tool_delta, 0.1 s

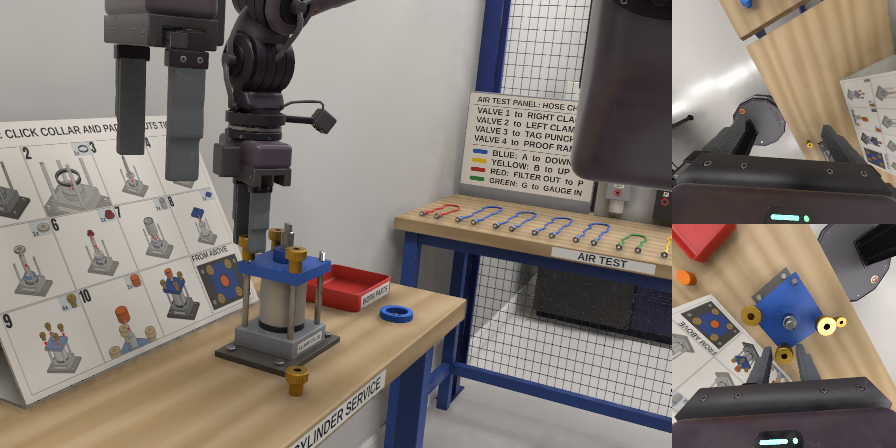R -88 213 855, 0 100 0, 50 0 -86, 33. L -127 72 530, 0 100 0, -52 0 86, 110. Base. Camera 358, 2 21 98, 100 -8 0

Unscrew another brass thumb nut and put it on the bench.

R500500500500500553500 L500500500 B500500500
